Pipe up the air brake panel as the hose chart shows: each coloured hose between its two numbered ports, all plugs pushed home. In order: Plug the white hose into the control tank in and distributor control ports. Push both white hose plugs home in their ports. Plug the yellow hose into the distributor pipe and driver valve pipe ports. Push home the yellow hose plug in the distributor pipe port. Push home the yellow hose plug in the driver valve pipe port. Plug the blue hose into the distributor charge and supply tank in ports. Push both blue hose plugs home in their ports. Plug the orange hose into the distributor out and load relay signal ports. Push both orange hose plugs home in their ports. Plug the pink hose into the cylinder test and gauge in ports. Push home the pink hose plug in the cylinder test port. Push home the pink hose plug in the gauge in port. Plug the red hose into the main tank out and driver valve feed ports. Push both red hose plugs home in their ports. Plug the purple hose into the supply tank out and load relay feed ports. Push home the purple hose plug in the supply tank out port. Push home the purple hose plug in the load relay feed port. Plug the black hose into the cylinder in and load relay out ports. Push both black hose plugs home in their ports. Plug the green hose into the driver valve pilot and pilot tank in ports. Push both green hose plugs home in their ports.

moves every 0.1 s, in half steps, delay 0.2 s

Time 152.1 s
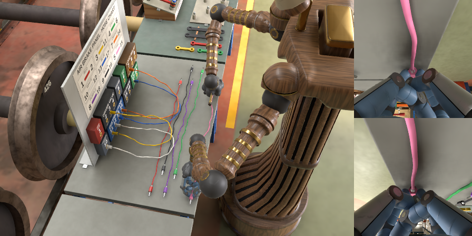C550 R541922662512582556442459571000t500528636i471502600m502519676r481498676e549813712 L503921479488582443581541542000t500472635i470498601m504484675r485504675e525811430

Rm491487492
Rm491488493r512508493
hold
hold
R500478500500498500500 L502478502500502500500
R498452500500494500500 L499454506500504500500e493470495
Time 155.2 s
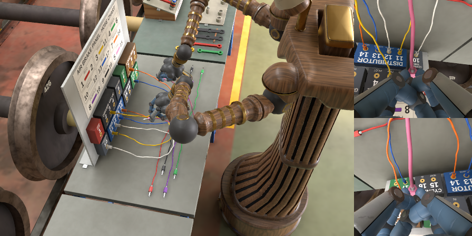C550 R466867631459588522413469462000t500528634i471502601m504516674r483496675e537763703 L456860556443582498560540431000t500472634i471498601m504484675r485505675e498763460

R440582494496482501500e480562484 L481512525500518502500
R438584499496486501500e482564483 L484514520502514502500
R437580501498488500500e479564476 L484512520502512500500
R432574506498490502500e480560472 L484512520500510500500
R430568509498494502500e478558466 L484512522500506500500
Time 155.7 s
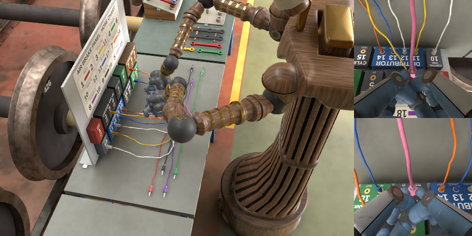C550 R446889628457589512421469447000t500528635i471502600m504516674r483496675e531779698 L449863565443582509546540421000t500472634i470498601m504484675r485505675e497765462

R435556512498496502500e481550467 L486510521502504500500
R444544514e483542469 L489508517
R459526511 L494504509
R475514507 L497500507
R491508504
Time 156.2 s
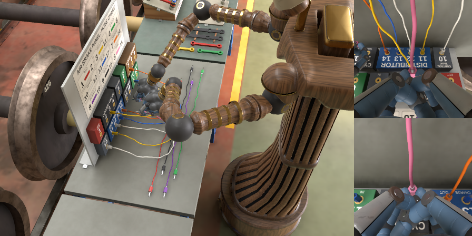C550 R427905630456589509424468443000t500528634i471502601m504516674r483496675e525792689 L444866570444582512542540419000t500472634i471498601m504484675r485505675e494768466

hold
hold
hold
hold
R497500503501502504500
R492502502502504510500
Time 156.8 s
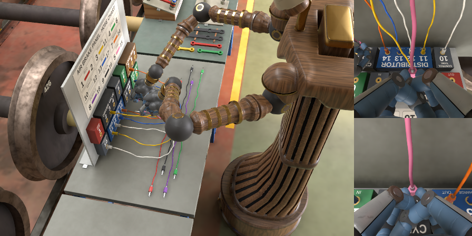C550 R425907631455589509424468444000t500528635i471502600m504516674r483496675e524794687 L444866570444582512542541419000t500472635i471498600m504484675r485505675e494768466

R492502502502506512500
R492502502502506512500
R494502501502504510500
R497500503502502508500
R495498503
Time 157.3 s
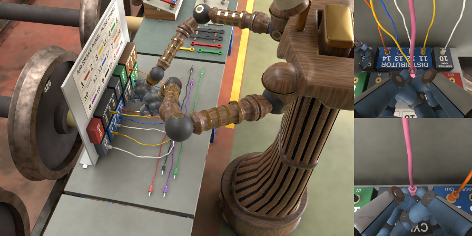C550 R422907631449585513424463446000t500528634i471502601m504516674r483496675e524796686 L444867570444582512542541419000t500472634i471498601m504484675r485505675e494768466

R493498504
R490498502e493502487
R488498502e490502484
R486496503e493504485
R487496505e496506489
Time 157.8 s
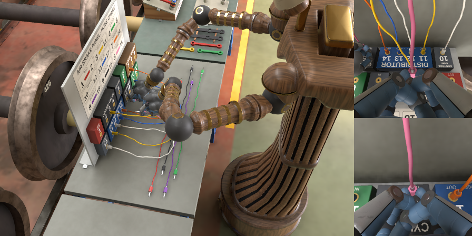C550 R420908632446583514425461446000t500528635i471502600m504516674r483496675e524798685 L444867571444582512542541419000t500472635i471498600m504484675r485505675e494768466

R487498505e493508485
R485498505e493508485
R487498507e493506487
R490496508
hold
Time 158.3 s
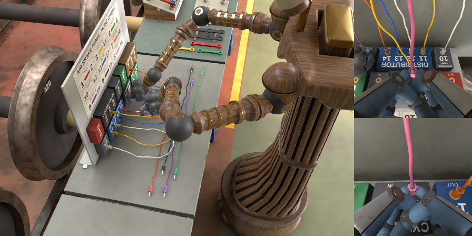C550 R416907632447583514425461446000t500528634i471502601m506513672r486493673e523798683 L444866570444582512542541419000t500472634i471498601m504484675r485505675e494768467

R493496504
hold
R498498500
R498502500
R498502502
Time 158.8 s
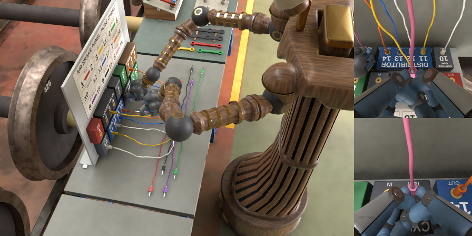C550 R415907633447583514425461446000t500528633i471502601m507513672r487494673e522797683 L444867570444582512542541419000t500472635i471498600m504484675r485505675e494768467

R500500502500500502500
R502500502
R506500501501502504500
R510500500
R508500500500500502500
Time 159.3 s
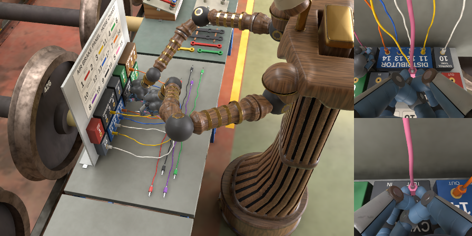C550 R415907633446583514426460446000t500528634i471502600m506513672r486494673e522798683 L444867570444582512542541419000t500472634i471498601m504484675r485505675e494768467

hold
hold
Rt500506488m500507500r493500500
Rm498507500r493501500
Rm498507500r493502500
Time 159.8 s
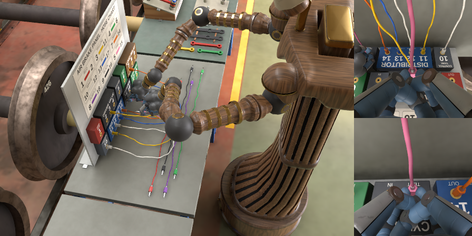C550 R416907633444582514426459447000t500528635i471502600m505515673r484496674e523798684 L444866570444582512542541419000t500472634i471498601m504484675r485505675e494768466

Rm498507500r493502500
Rt500506488m498507503r493502502
Rm498502503r498502503
Rm498497502r503502502
Rm499497501r504501501
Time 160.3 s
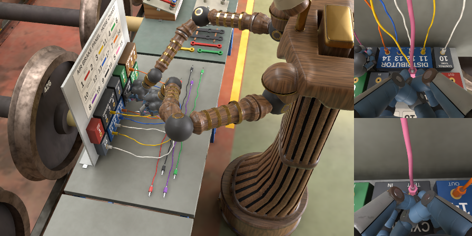C550 R416907633445582514426459447000t500528633i471502601m502526675r474498675e523798684 L444867570444582512542541419000t500472635i471498600m504484675r485505675e494768466

Rm499499502r501501502
Rm499501503
Rr499500502
Rr500500501
R506498501
R522498497500496500500
R538498494500494500500t500507486
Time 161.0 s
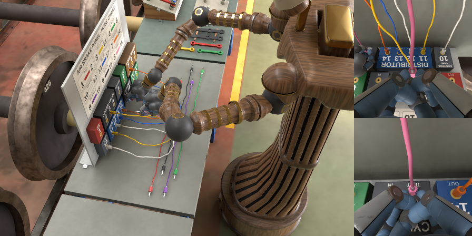C550 R416907633445582514426459447000t500528635i471502600m500525679r475500679e523798684 L444867570444582512542541419000t500472634i471498601m504484675r485505675e494768466

R538498496500494500500
R530500498500494500500e506496511
R518500498
hold
R502498500
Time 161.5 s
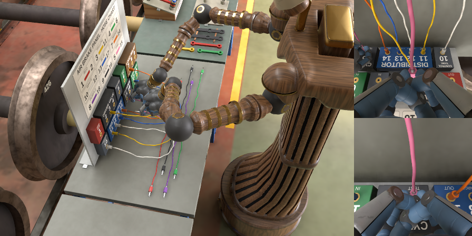C550 R423907632444582512429459443000t500528634i471502600m500525679r475500679e526797689 L444866571444582512542541419000t500472635i471498600m504484675r485505675e494768466

hold
hold
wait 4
R504498499
hold
hold
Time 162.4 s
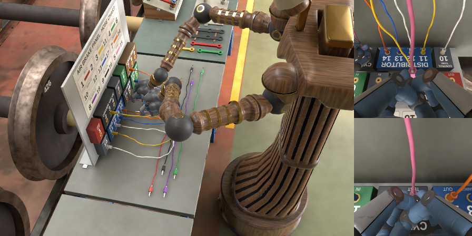C550 R424907631444582512429459443000t500528634i471502600m500525679r475500679e526797689 L444867570444582512542541419000t500472635i471498600m504484675r485505675e494768467

Rm500491498r507500500
hold
Rm500491498r507500500
Rm500490496r507500499
Rm500490496r507500499
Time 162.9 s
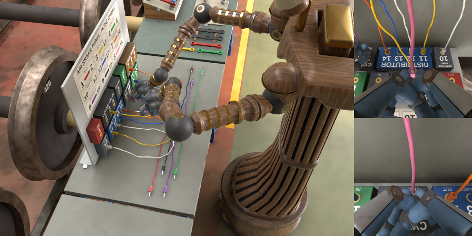C550 R424907631444582512429459443000t500528636i471502600m500518677r481500679e526797689 L444867570444582512542541419000t500472635i471498601m504484675r485505675e494768467

Rm500489495r507500499
Rm500489495r506500499
Rm500489495
Rm500489495r504500499
hold
Rm499488494
hold
R500498500
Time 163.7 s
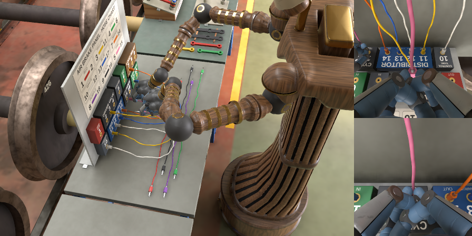C550 R424907631444582512429459443000t500527635i471501600m501514677r486500680e526797689 L444867570444582512542541419000t500472635i471498601m504484675r485505675e494768467

R495498503
R487498505m499488494
R483496506t500507486m499488494r503501499
R483494506
R481494508m496488494r500506500
R480494510r497511502
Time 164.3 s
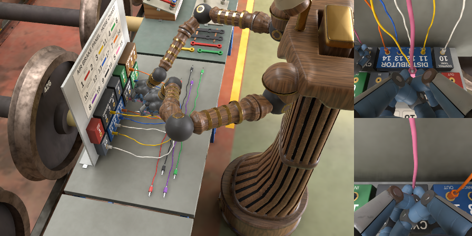C550 R421907632444582512429460443000t500527633i471501601m503512676r491496678e525797688 L444866570444582512542541419000t500472634i471498601m504484675r485505675e494768467

R480494512t500507488r493511504
R478494513t500507488r490511506
R478494511t500507486r487511506e493498487
R477494509r486511506
R479496507
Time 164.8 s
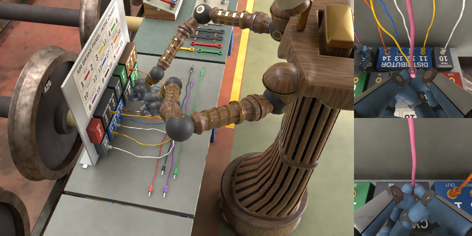C550 R419906632445583511428460443000t500526632i471501601m506510674r493494677e525797687 L444866570444582512542541419000t500472635i471498600m504484675r485505675e494768467

R485498505t500507487r499511501
R489500506t500508488r501511501
R491500508t500508489
R503502505t500508488r499511502
R513504501t500507486r498511502
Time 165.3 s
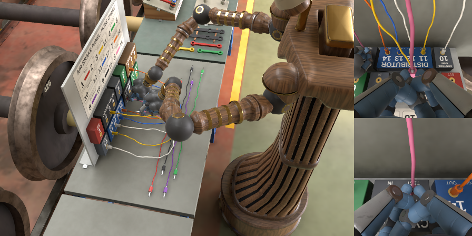C550 R417906633444582512428460443000t500526632i471501601m506510675r491494678e524796685 L444866571444582512542541419000t500472634i471498601m504484675r485505675e494768467

R510502500t500507487r498511501
hold
R502500502
hold
Rt500507489m500507501r493500501
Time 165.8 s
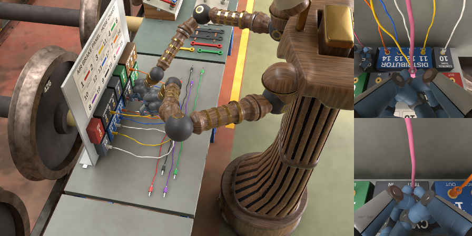C550 R418906632444582512429459443000t500527633i471501600m502513677r488498681e524797687 L444867571444582512542541419000t500472635i471498600m504484675r485505675e494768467

Rt500507488
Rt500507487m500507500r493499501
Rm500507500r493499500
Rt500506488m499507500r493500501
Rm498507500r496500501
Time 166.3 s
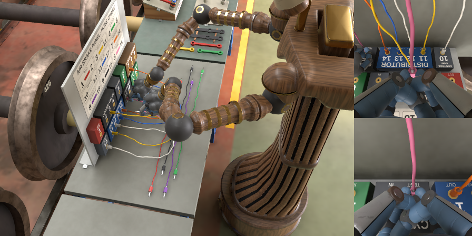C550 R418907633444582512429459443000t500528633i471502601m503518676r481498681e524797687 L444867570444582512542541419000t500472634i471498601m504484675r485505675e494768467

Rm498507500
Rm499506502r498501499
Rt500507488m499503503r495502500
Rr494502500
Rr497501499
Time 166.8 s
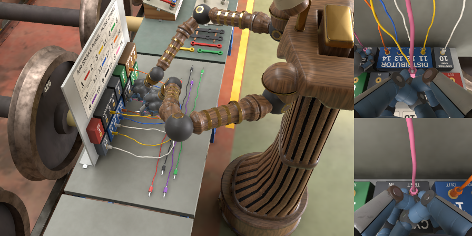C550 R418906633444582512429459443000t500527634i471502600m501528677r476498681e524797687 L444867570444582512542541419000t500472635i471498600m504484675r485505675e494768467

Rr499501498
Rr501501498
R506496501
R518480498
R536460494e505470515
R556444492e512458526
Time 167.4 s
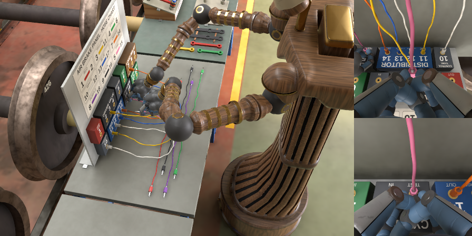C550 R418906633444582512429459443000t500528634i471502601m501528679r473500679e525797687 L444867570444582512542541419000t500472634i471498601m504484675r485505675e494768467

R570432493e520452537 L503498503
R577428496e525446540 L500496520498502498500
R577428498e526446535 L497492542497502497500
R577430506e531448538 L494490567499500494500
R579436518e538450543 L493492583498500492500
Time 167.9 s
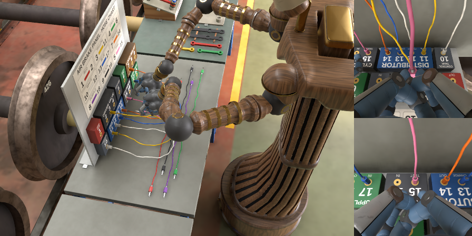C550 R434891631443582512429459443000t500528636i471502600m501528679r473500679e530784697 L444866572445582512542540418000t500472634i471498601m504484675r485505675e493768468

R574446539e547452549 L491490590498500492500
R568458561e559456557 L487488591498500492500
R558474580e568464559 L478496587498500492500
R545488588e569476557 L466504579498500492500
R534496583e561484546 L453514565499500494500
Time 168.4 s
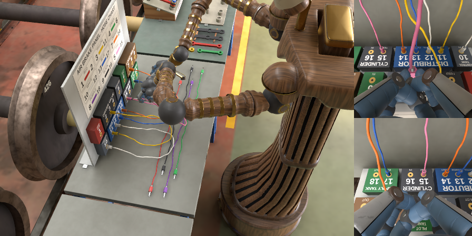C550 R454875639443582512429459443000t500528634i471502600m500528679r473500679e543770710 L440864594451586510545535418000t500472635i471498600m504484675r485505675e486768489

R525498570e553488538 L441522549
R519498549e536492523 L443526529502500500500
R513496530e524494515 L452524512
R509496512e509498506 L466516503
L477510499
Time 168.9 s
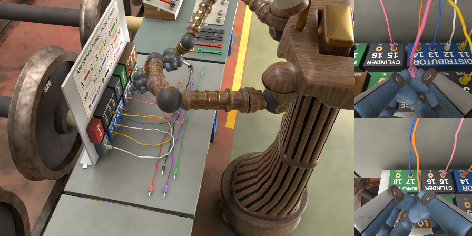C550 R463873660444582511429459443000t500528636i471502600m500528679r473500679e560765723 L427870612456589509547531417000t500472634i471498601m504484675r485505675e483775508

R502498498 L489504498
hold
hold
hold
hold
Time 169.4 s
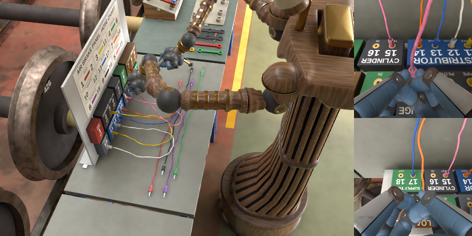C550 R463873662444582512429459443000t500528635i471502600m500528679r473500679e561764724 L421873613455589509546532417000t500472635i471498600m504484675r485505675e483779510

hold
R501498496 L501498496
R501498494 L501498494
L503498493
hold
hold
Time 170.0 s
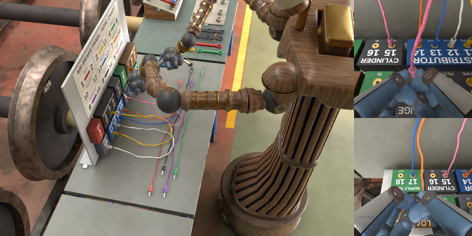C550 R463873662444582512429459443000t500528634i471502600m500528679r473500679e561764724 L421873612455589509546532418000t500472635i471498600m504484675r485505675e483779510

L494498499500504498500
L487498499499508496500
L487498499500508498500
L489498498500506500500
L492498500
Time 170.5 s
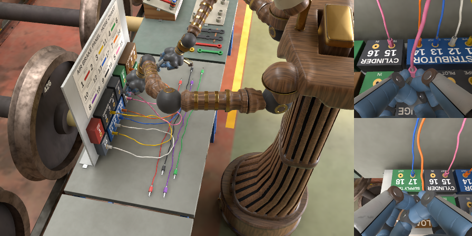C550 R463873662444582512429459443000t500528635i471502600m500528679r473500679e561764724 L419873612457590511544531416000t500472634i471498601m504484675r485505675e483779510

L492496500
L490496500
L490498500
L488498501
L484496501
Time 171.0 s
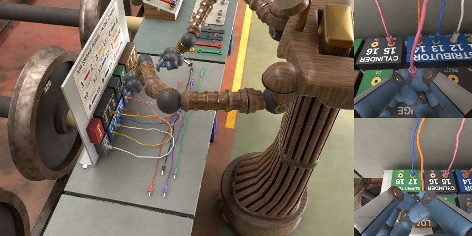C550 R463873662444582512429459443000t500528634i471502600m500528679r473500679e561764724 L416873613457590511542531415000t500472634i471498601m504484675r485505675e483780511

L486496501e500502518
L483496497
L485496497
L489496496
L493496497
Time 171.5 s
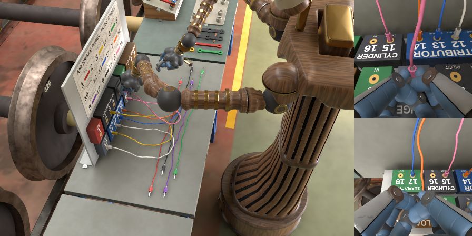C550 R463873662444582512429459443000t500528636i471502600m500528679r473500679e561764724 L412872614457590511542531415000t500472634i471498600m506486673r488507673e483780513

L496494499
L498496500
L498498500
L498500498
L497502497
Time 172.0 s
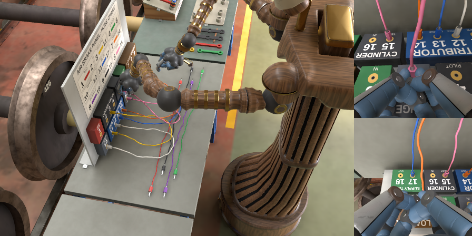C550 R463873662444582512429459443000t500528634i471502600m500528679r473500679e561764724 L411872614458590511542531415000t500472634i471498601m506486673r489507673e483781514

L499500496502500508500
L503498495504500518500
L507500494504500520500
L509500494506500519500
L509498496
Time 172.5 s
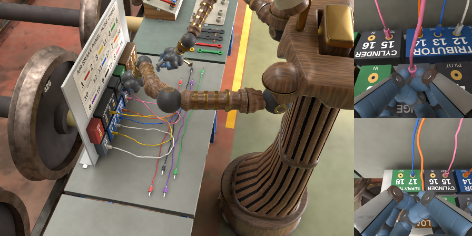C550 R463873662444582512429459443000t500528636i471502600m500528679r473500679e561764724 L412873614450586513539535415000t500472634i471498601m506486673r488507673e483781512

L505498497501500504500
L503496497
L503496497
hold
Lm500493500r493500500
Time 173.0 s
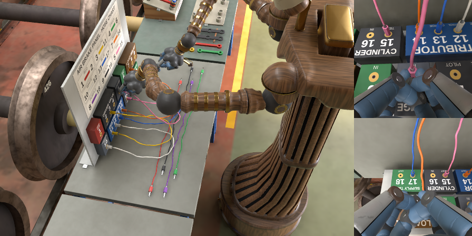C550 R463873662444582512429459443000t500528635i471502600m500528679r473500679e561764724 L412873614445582514537539416000t500472635i471498600m505485674r487506674e483781509

Lt500494488m499493500r493499500
Lm499493500r493498500
Lm499493500r493498500
Lm498493503r492497503
Lm497497504r495497504
Lm497502502r500497503
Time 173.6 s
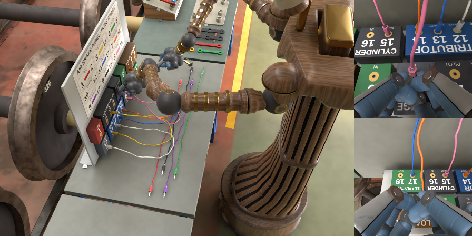C550 R463873662444582512429459443000t500528634i471502600m500528679r473500679e561764724 L412873614445582514537539416000t500472635i471498601m504477674r479504673e483781509

Lm498502502r501498502
Lt500493486r501499502
hold
Lm500500501
hold
hold
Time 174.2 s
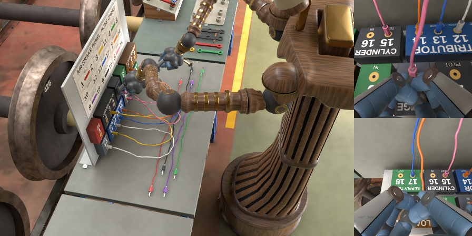C550 R463873662444582512429459443000t500528636i471502600m500528679r473500679e561764724 L412873614445582514537539416000t500472634i471498600m500475679r475500679e483781509

L519500494502496500500e499502504
L537504490502492500500
L537504490502492502500
L529504492502494502500
L515500495500496500500
hold
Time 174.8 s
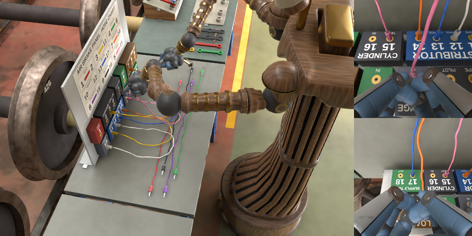C550 R463873662444582512429459443000t500528635i471502600m500528679r473500679e561764724 L419874612444582513541541418000t500472636i471499600m500475679r475500679e483781508

hold
hold
Lm500507500r507500500
Lm500509498
Lm500510497r507500500
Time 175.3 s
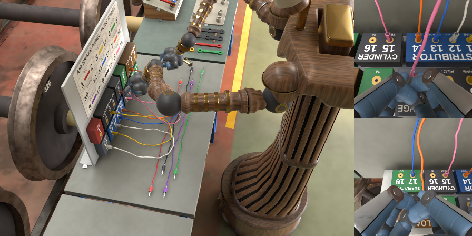C550 R463873662444582512429459443000t500528635i471502600m500528679r473500679e561764724 L420874612444582512542541419000t500472634i471498600m500475679r475500679e483781508

L503498497m500511496r507500500
Lm500511496r507500499
Lm500511495r507500499
Lm500512494
Lm499512494
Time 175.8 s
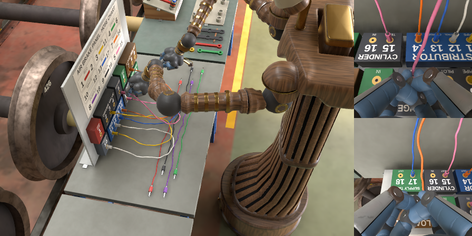C550 R463873662444582512429459443000t500528635i471502600m500528679r473500679e561764724 L420874612444582512542541419000t500473635i471499600m501485678r485501680e483781508

Lm499512494
Lt500493487m499512494
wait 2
L496498499
L488498501
L484496499m498512494
L480496500m498512494
L477494499t500493486m497512494
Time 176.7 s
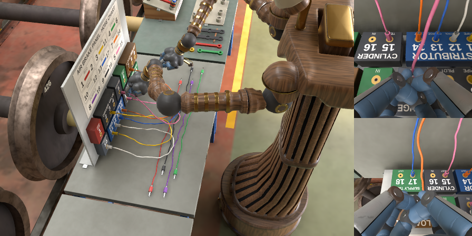C550 R463873662444582512429459443000t500528635i471502600m500528679r473500679e561764724 L419874612444582512542540419000t500473635i471499600m502487677r488502679e483781508

L477494499m494512494r499491502
L479494496r497489503
L476494495t500492488r495489504
L475494497r490489506
L476494501r486489507
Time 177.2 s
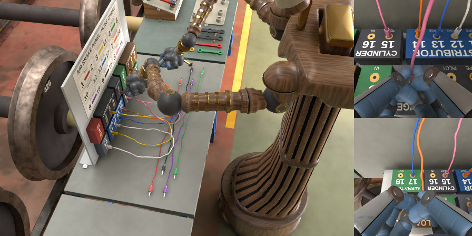C550 R464873662444582512429459443000t500528634i471502600m500528679r473500679e561764724 L416873613445582512542540418000t500474633i471499600m505489675r494507676e483782509

L482498502t500493487r486489506
L486498501
L485500499t500493486r500492499e500502510
L487502497t500493487r500489499
L499502494t500492488
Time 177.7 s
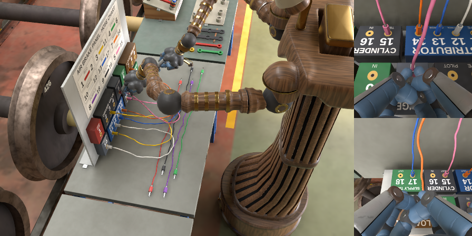C550 R463873662444582512429459443000t500528635i471502600m500528679r473500679e561764724 L413873614445582512542540419000t500474633i471499601m504490675r490506679e483782511

L510502492t500492489
L509502494t500492488r501489500
Lt500493487r504489499
hold
hold
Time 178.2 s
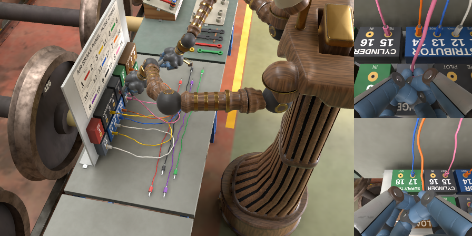C550 R463873662444582512429459443000t500528634i471502600m500528679r473500679e561764724 L414873613444582512542541419000t500473633i471498601m502487676r488502680e483782510

Lm500493500r493500501
Lt500493488
Lm500493500r493501501
L502498498m500493500r493501501
Lm499493500r493500500
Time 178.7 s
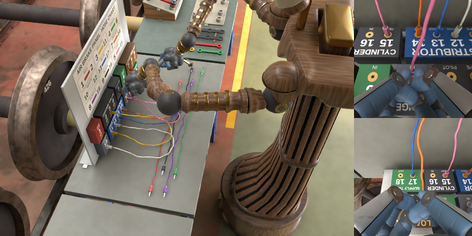C550 R463873662444582512429459443000t500528636i471502600m500528679r473500679e561764724 L414873613444582512542540419000t500473634i471499600m502484676r485502680e483782510

Lt500494488m498493500r493500500
Lt500494488m498492501r495499500
Lm499495502r497498499
Lm499498503r498498499
hold
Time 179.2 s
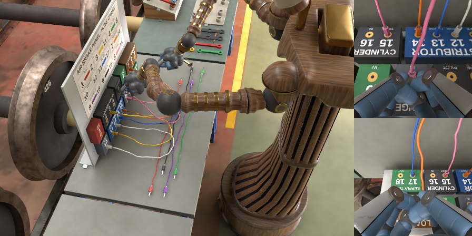C550 R463873662444582512429459443000t500528634i471502600m500528679r473500679e561764724 L414873613444582512542541419000t500472633i471498601m501474676r475502681e483782510

Lr499500499
Lm500501500
L505494497t500493487
R506502499500506500500 L519480494t500493487r499500500
R508504500500514500500 L538464488500496500500e501476487
R513506501500522500500 L563456478500486500500e502464489
R515510503500528500500 L582454470500478500500e502466491
